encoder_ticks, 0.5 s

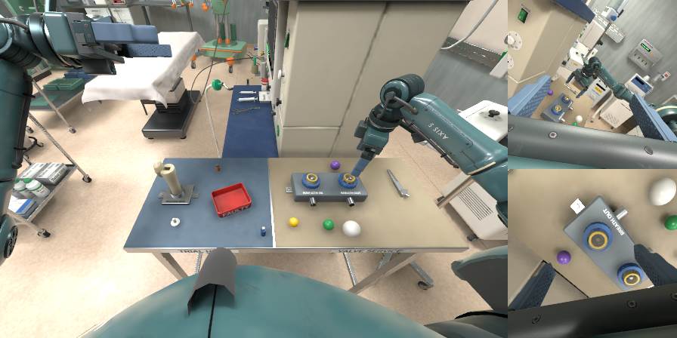R joints 47 57 -36 93 -112 103 148, 480 -382 143, 6 2 -100, -81 58 -3, 110. L joints 58 31 -21 93 -63 72 -16, 501 90 448, 6 -100 -7, -92 -9 39, 110. Torso joints 487. Base. Head -9 46. Camera 109 -12 536, 69 -10 -72, -15 -99 0
2588,2691,1640,3107,775,3221,3731,110,2709,2406,1811,3101,1329,2864,1870,110,487,0,0,2048,1951,2571

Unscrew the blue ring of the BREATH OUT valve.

2588,2642,1616,3053,734,3246,3888,110,2709,2406,1811,3101,1329,2864,1870,110,487,0,0,2048,1950,2571
